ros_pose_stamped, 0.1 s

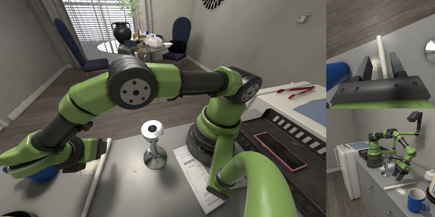R 322 257 90, 30 -46 -84, -84 -54 -1, 46. Camera 41 306 415, 37 -66 -66, -87 -49 0
pose: {position: {x: 0.3216, y: 0.2567, z: 0.0895}, orientation: {x: 0.841, y: -0.461, z: 0.251, w: 0.133}}
gripper: {position: 0.0462}

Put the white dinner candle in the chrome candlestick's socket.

pose: {position: {x: 0.3240, y: 0.2553, z: 0.0522}, orientation: {x: 0.838, y: -0.455, z: 0.264, w: 0.144}}
